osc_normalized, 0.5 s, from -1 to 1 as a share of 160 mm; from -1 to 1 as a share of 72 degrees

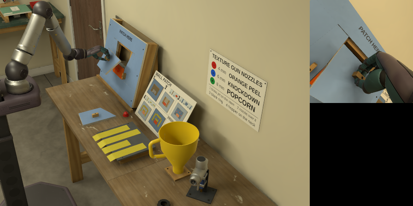R 629 162 271, 70 -21 -68, 70 4 71, 9, tips 16 34 124, 22 59 126, 5 58 125, -13 55 122, -27 55 109. Base. Camera -215 -1934 1334, 42 74 -53, 87 -49 1

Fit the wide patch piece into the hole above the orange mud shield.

[0.272, -0.035, 0.107, -0.007, -0.296, 0.025, 1.00, 0.000, 0.000, 0.000, 0.000, 0.000, 0.000, 0.000, 0.000, 0.000, 0.000, 0.000, 0.000, 0.000, 0.000, 0.000, 0.000, 0.000, 0.000]
